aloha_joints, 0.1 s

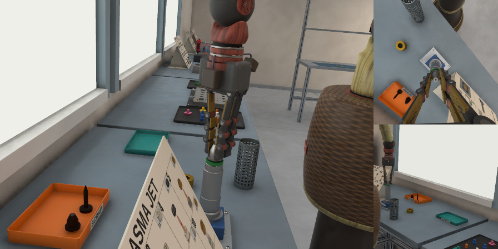R joints -44 17 36 90 0 37 -16, 429 387 208, -1 0 -100, -86 51 1, 22. Torso joints 347. Camera 349 1022 460, 21 -92 -31, -97 -25 8
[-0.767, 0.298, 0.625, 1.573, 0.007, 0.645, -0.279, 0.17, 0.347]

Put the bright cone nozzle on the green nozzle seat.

[-0.767, 0.299, 0.627, 1.574, 0.008, 0.640, -0.280, 0.00, 0.347]
